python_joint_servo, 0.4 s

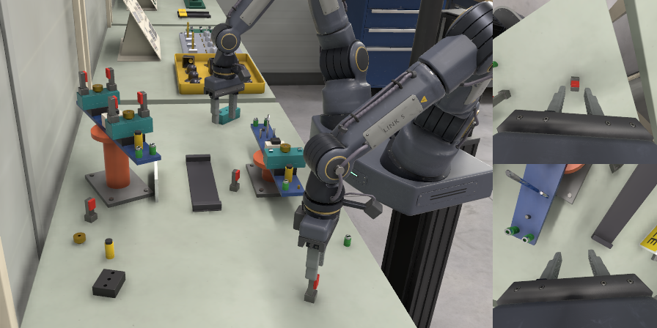R joints -24 26 -40 116 -5 40 62, 393 -278 972, 0 0 -100, 94 33 0, 52. L joints 33 36 20 95 -41 52 -37, 470 360 929, 0 0 -100, 73 69 0, 36. Torso joints 577. Base. Camera 938 1017 1536, -39 -80 -45, -91 41 4
right.servo_j([-0.424, 0.448, -0.701, 2.019, -0.091, 0.697, 1.089])
right.gripper.move(0.052)
left.servo_j([0.581, 0.634, 0.355, 1.661, -0.719, 0.905, -0.648])
left.gripper.move(0.036)
torso.move(0.577)
base.move(0.000, 0.000, 0.000)

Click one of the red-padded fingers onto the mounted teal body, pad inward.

right.servo_j([-0.423, 0.449, -0.701, 2.018, -0.091, 0.698, 1.089])
left.servo_j([0.579, 0.664, 0.339, 1.662, -0.737, 0.874, -0.637])
